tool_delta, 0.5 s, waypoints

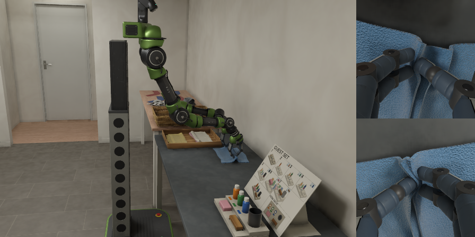R 399 787 1884, 0 100 1, -100 0 -3, 0, tips 0 -8 146, 12 10 147, -12 9 147. L 374 786 2082, 1 100 1, 98 -1 21, 0, tips 0 8 146, 12 -9 147, -12 -9 147. Base. Camera 1632, 1 28 96, 100 -3 0

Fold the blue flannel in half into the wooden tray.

R500499455500500500499t500524487i500481491m500482491 L500500456500500500500t500476487i500519491m500519491 B500500500
